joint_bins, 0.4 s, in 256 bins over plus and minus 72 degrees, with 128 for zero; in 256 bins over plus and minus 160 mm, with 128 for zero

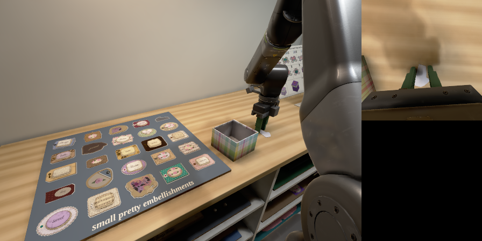R joints 35 53 80 0 47 -43, 468 -370 12, 1 0 -100, 13 -99 0, 28. Torso joints 461. Base. Camera 84 215 403, 77 -41 -49, -48 -88 -1

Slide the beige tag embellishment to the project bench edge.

132 126 133 128 126 108 65 128 128 128 128
